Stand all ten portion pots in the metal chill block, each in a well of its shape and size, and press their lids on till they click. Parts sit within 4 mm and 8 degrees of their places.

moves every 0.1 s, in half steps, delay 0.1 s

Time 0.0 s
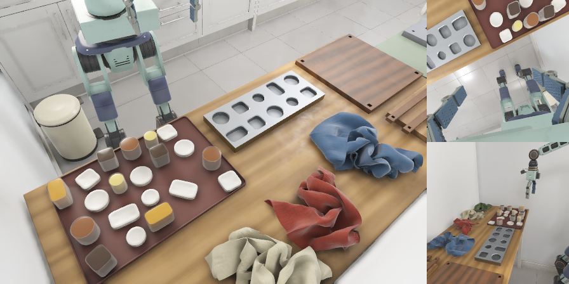C551 R473594417499600500410499457138e423498483

hold
B504499503
B515495511
B529491522
B543488531
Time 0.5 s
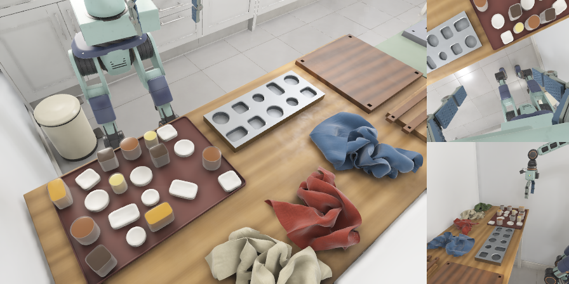C551 R478594411499600499412499453138e424498478

B551486537
B555485540
B554485539
B550486537
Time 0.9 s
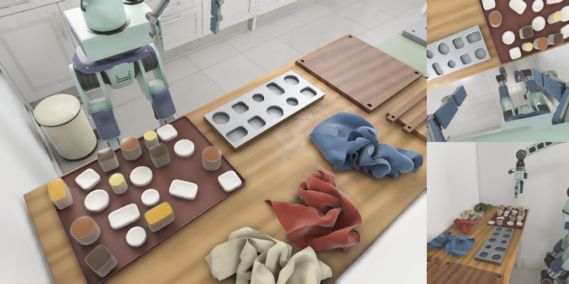C551 R494594396499600500418499443138e432498456

B540489530
B528492521
B513496510
hold
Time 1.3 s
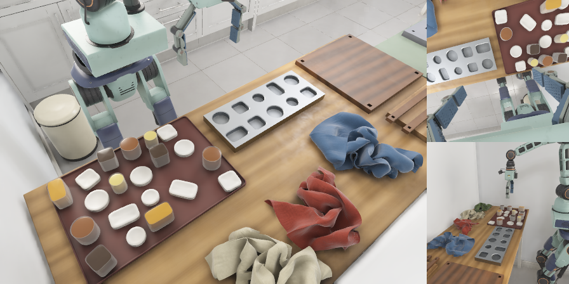C551 R502594390499600500421499438138e438498444

hold
hold
hold
hold
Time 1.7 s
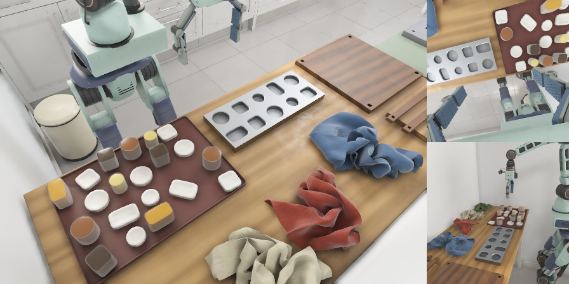C551 R501594391499600500421499438138e437498445

hold
R502500479500500500460
R504500453500500500460
R505502427500500500460
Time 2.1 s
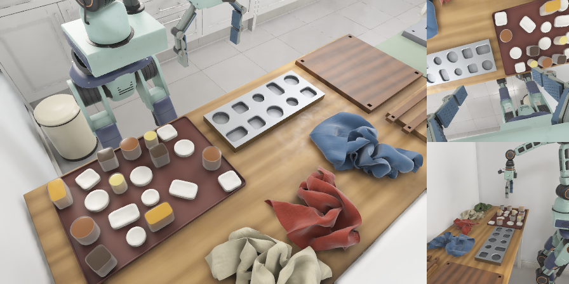C551 R501594386499600500421499438127e440498442

R506506411500500500460
R505530413500500500460
R505556427498500499464
R504578448
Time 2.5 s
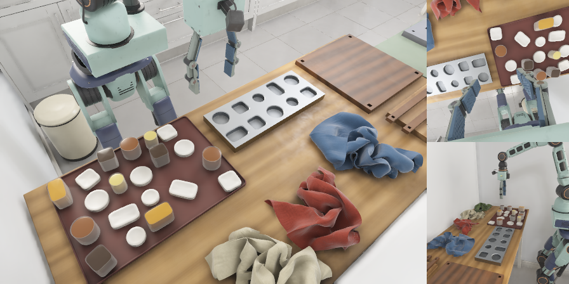C551 R503603367499600500421499438064e450503432

R502590465
R500596478
R501600485
R501600489
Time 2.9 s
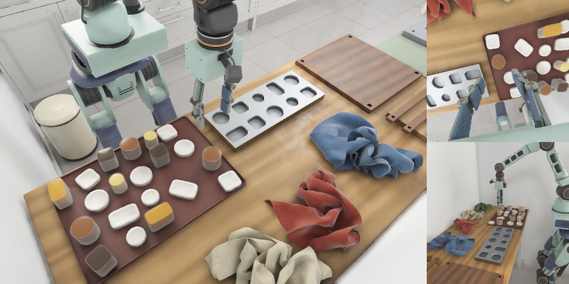C551 R503624362499600500421499438063e458509424

R501598494
R501588498499502497500
R500578500
R498554499
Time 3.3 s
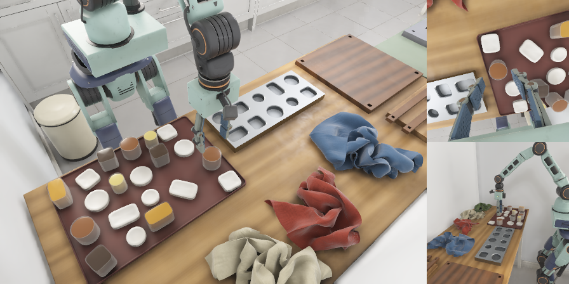C551 R503642361500600500421500439063e465515417

R497530501
R499510502
R500502500500500500500
hold
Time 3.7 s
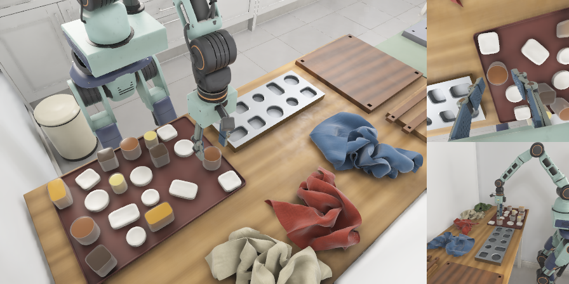C551 R503645361500600500421500439063e466517415

hold
R502512501
R501524503499500502500
R501532503
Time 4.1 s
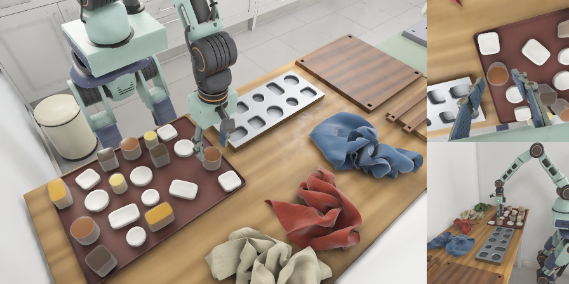C551 R503647361499600500421500439063e467518414

R500532500
R500528500
R500520500
R500512500
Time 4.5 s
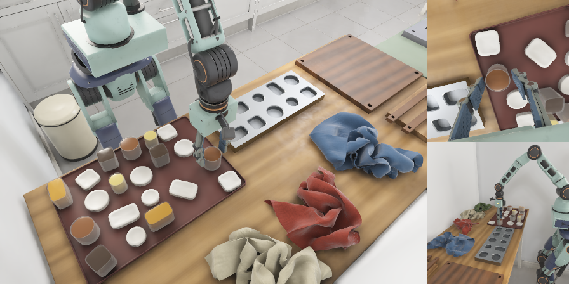C551 R503654361499600500421499439063e469521412

hold
hold
hold
R500500500500500500460
R500500500500500500460
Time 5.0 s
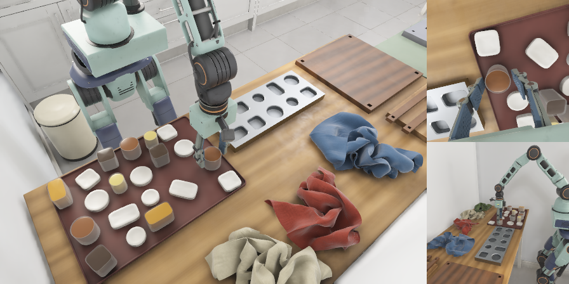C551 R503654361499600500421499439060e469521412

R500500500500500500460
R500500500500500500460
R500500500500500500490
R500500500500500500490
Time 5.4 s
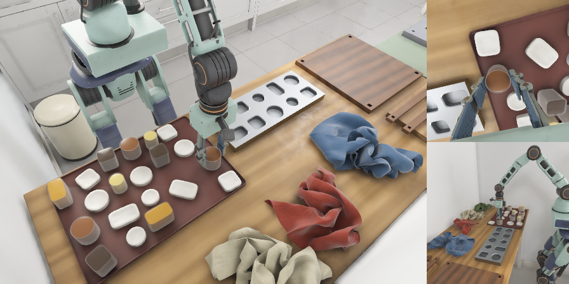C551 R503654361499600500421499439051e469521412

R502486501500500500490
R503460504
R520442519
R547442546
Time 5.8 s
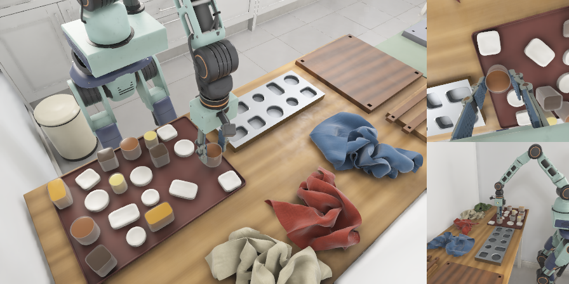C551 R505647363500600500421499439051e467517416

R568456565
R578472572
R581486576
R582494579
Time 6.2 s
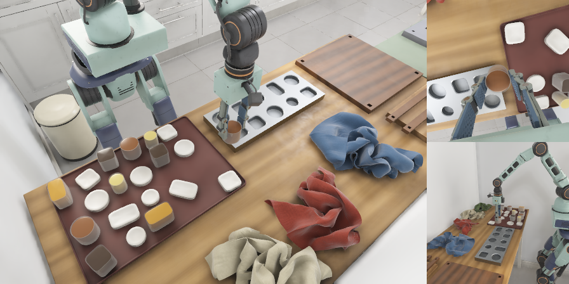C551 R521640378499600499421499439051e471515425

R583498579
R581500576e538516537
R582502577e539520538
R583504579e539522533
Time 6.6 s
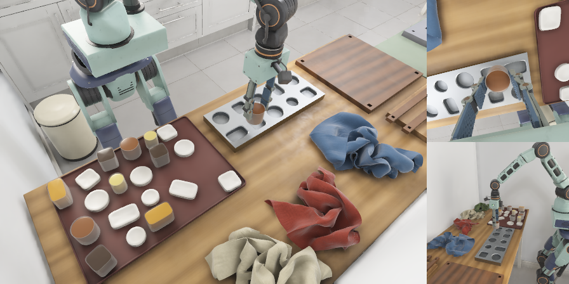C551 R539640395499600499421499439051e480519434

R578508572e539524529
R568514565e538528526
R548520546
R522520522
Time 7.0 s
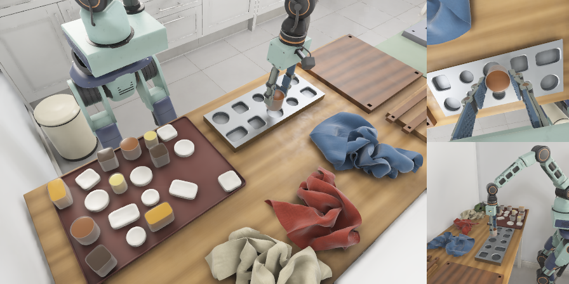C551 R554643409498600499421498439051e488525440

R504514502
R499506497
hold
hold
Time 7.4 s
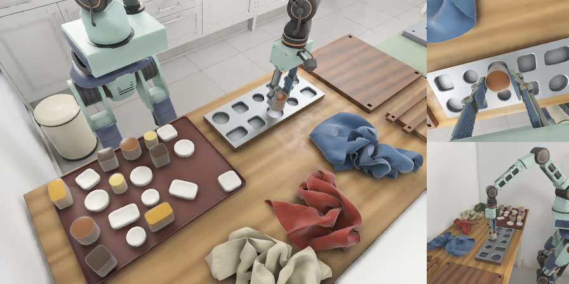C551 R555645410499600499421499439051e489525439

hold
R499506497
R503512495
R503516495
R501516498
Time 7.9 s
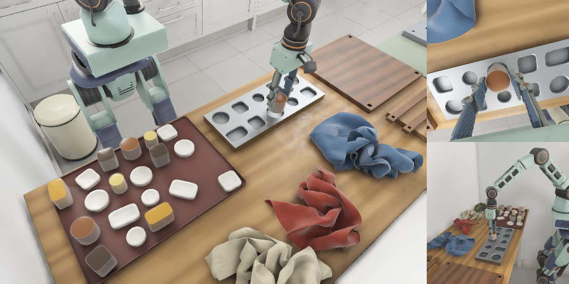C551 R555647409499600499421499439051e490527439

R500518500500500500500
R500522500
R501522498
R500518500
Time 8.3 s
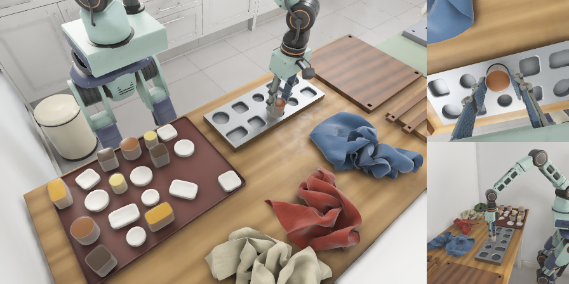C551 R555652409499600499421499439051e491529438

R500510500
hold
hold
R500502500500500500510
hold
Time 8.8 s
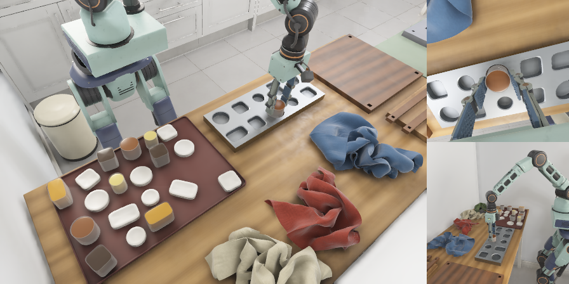C551 R555653409499600499421499439051e492530438

hold
hold
R500486500
R500464500
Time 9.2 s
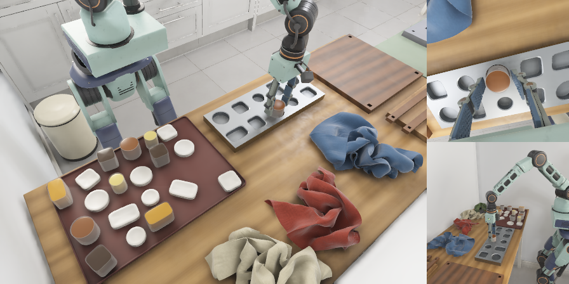C551 R555653409499600500421499439061e492529438

R496440498
R491420496
R470428485
R436458466
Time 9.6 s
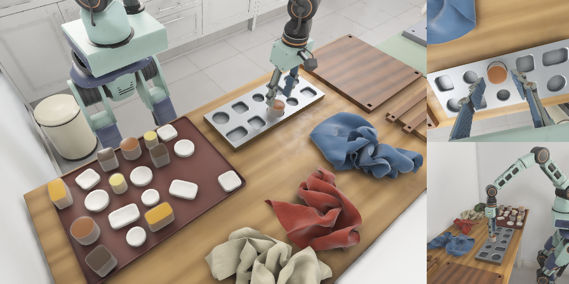C551 R553639408500600499421499439061e484521439

R413486455501502503500
R406494451502504501500
R407496454500506500500
R407498454
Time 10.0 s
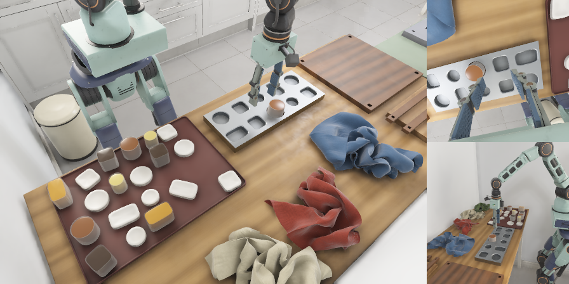C551 R532635397500600500419499441061e473513436

R408500452501504503500
R410500453501504503500
R408500452499504502500
R408500452500504500500
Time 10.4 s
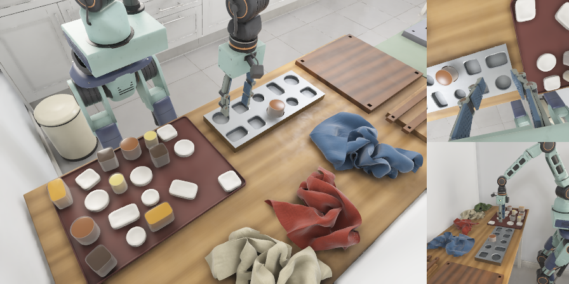C551 R512635387499600500418499443061e463508432

R408500452500504500500
R406500451499504502500
R408502452499504502500
R408504452499504502500
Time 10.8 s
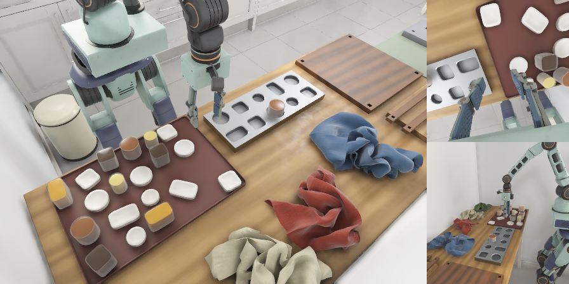C551 R494635377500600500416500445061e455505429

R410508453500504500500
R410516453500504500500
R419528457499504502500
R436542468
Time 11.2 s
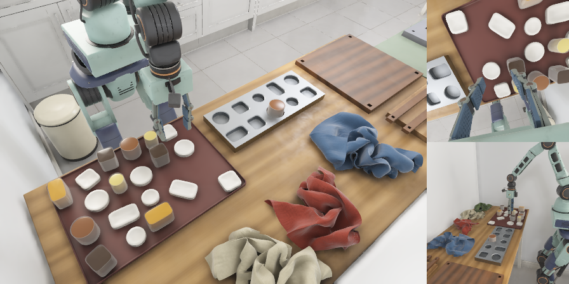C551 R472639366500600500415500448061e449506423

R459542479499502502500e513518469
R482532491
R496518498
hold
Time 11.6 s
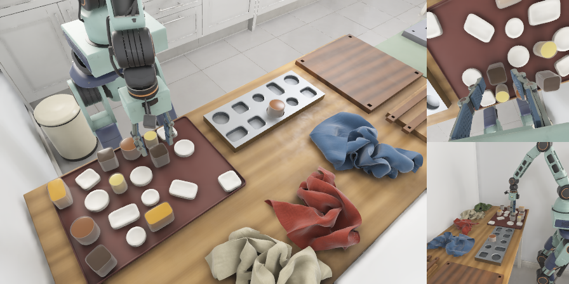C551 R467646363499600500414500449061e452509417

hold
hold
R502508501500500500495
R503516504
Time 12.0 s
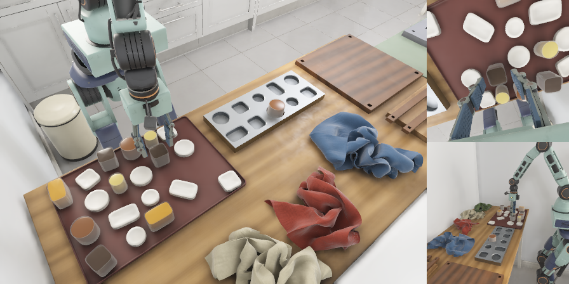C551 R467647363499600500414499449061e452509417

R503524504502500501500
R501530503
R500528500
R498522499
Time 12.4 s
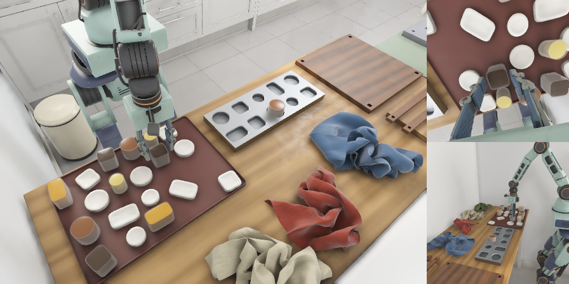C551 R467653364499600501414499449056e454512414

R500510500
hold
hold
R500500500
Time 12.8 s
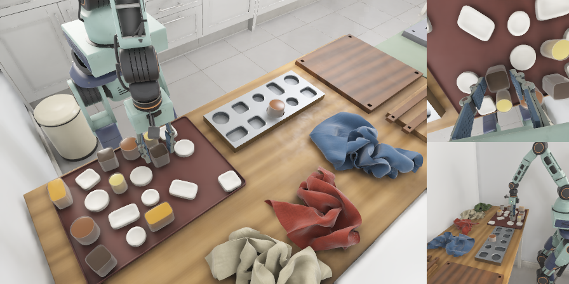C551 R467654364499600501414499449056e455512413

R500500500500500500460
R500500500500500500460
R500500500500500500460
R500500500500500500460
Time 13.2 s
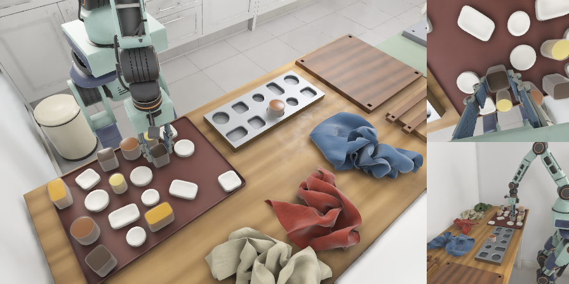C551 R467654364499600501414499449044e455512413

R500500500500500500490
R500500500500500500490
R500496500500500500490
R500474500
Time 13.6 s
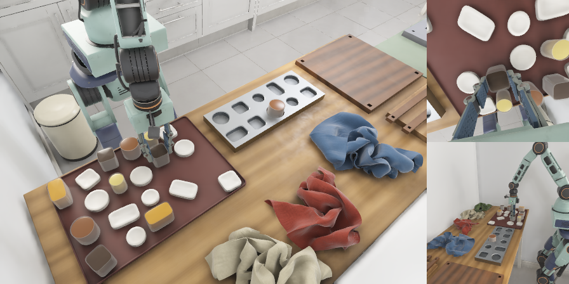C551 R467654364499600501414499449044e455512413

R504448502
R521432511
R544434524500498500500
R570456539
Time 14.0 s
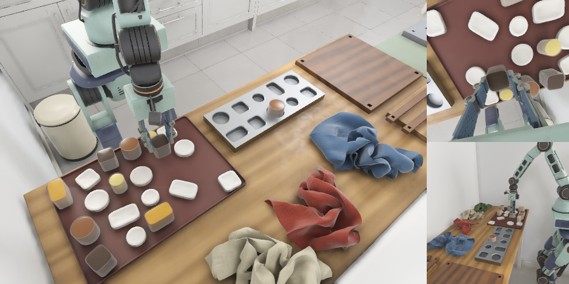C551 R472641367499600500414499448044e451506422

R589478551500498500500
R596494554
R598498555500498500500
R598498558501496498500
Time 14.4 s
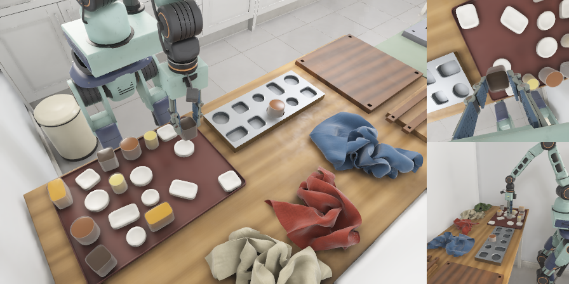C551 R492638378498600500415498447044e457506429

R598500558
R596500554501498498500
R596500554
R597500557500498500500
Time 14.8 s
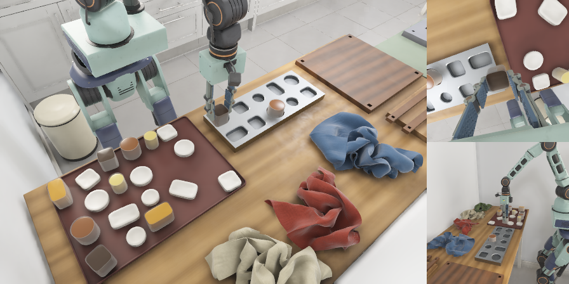C551 R513638390499600500416499446044e465509434

R597500557500496500500
R598500558501496498500
R595500556
R596500554501498498500
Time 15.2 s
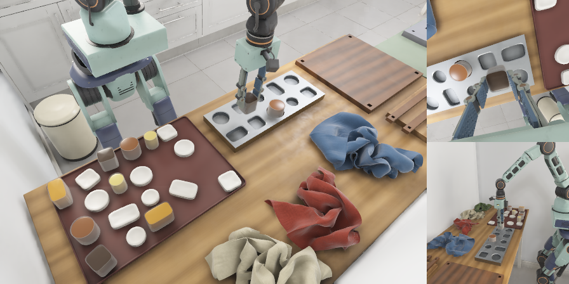C551 R535638403498600500417498444044e476514438

R598500555
R597500557501498498500
R597500557501496498500
R596502554e551548528
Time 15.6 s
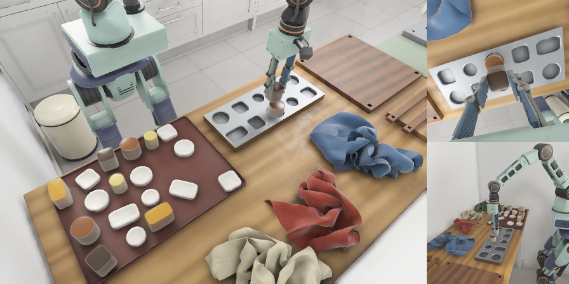C551 R556638416498600500418498442044e487523442

R596504554499498497500
R597506557
R593510555501496498500
R583524548
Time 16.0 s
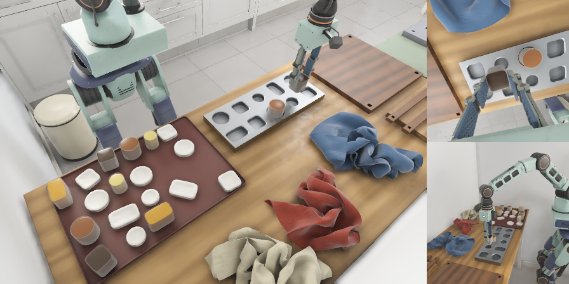C551 R580640429498600500419498441044e499537447

R570534539
R538532521499500497500
R511522505
hold
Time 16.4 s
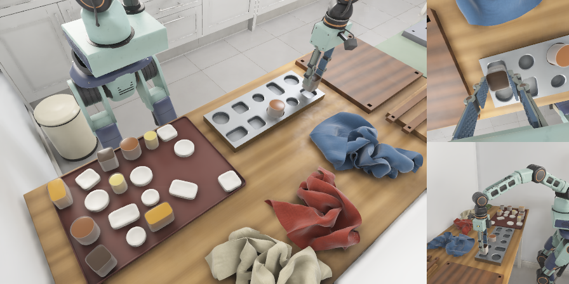C551 R587646433499600500420499441044e505549449

R499502497
hold
hold
R502508496
R503516495
